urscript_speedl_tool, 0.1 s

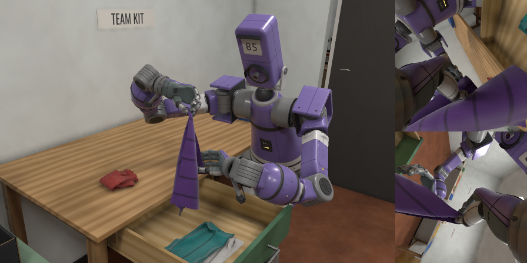R -10 304 989, 27 28 -92, 96 0 28, 0, tips 17 40 125, 21 50 125, 7 45 124, -12 47 122. L 14 499 1017, -91 24 33, -34 0 -94, 25, tips 15 -27 124, 21 -67 125, 4 -67 125, -12 -68 121. Base. Camera 1491, 1 35 94, 100 -3 0

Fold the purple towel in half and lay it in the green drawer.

speedl(in_tool([0.000, 0.000, 0.000, 0.00, 0.00, 0.00]), a=5) # right
rq_move(255) # right
set_thumb([0.000, 0.000, 0.000]) # right
set_index([0.000, 0.000, 0.000]) # right
set_middle([0.000, 0.000, 0.000]) # right
set_ring([0.000, 0.000, 0.000]) # right
speedl(in_tool([0.000, 0.000, 0.000, 0.00, 0.00, 0.00]), a=5) # left
rq_move(187) # left
set_thumb([0.000, 0.000, 0.000]) # left
set_index([0.000, 0.000, 0.000]) # left
set_middle([0.000, 0.000, 0.000]) # left
set_ring([0.000, 0.000, 0.000]) # left
set_base([0.000, 0.000, 0.00])
